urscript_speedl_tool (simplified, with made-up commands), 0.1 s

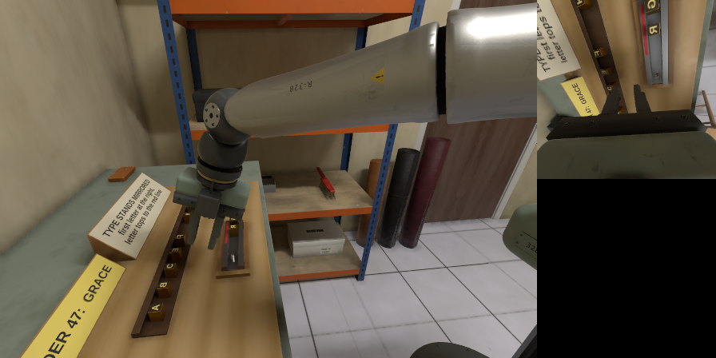R -122 286 341, -31 95 -3, 95 30 -3, 25. Camera 376, -1 44 90, 100 2 0

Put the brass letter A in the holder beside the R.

speedl(in_tool([-0.093, -0.064, 0.031, 0.64, 0.11, -1.87]), a=5)
rq_move(192)
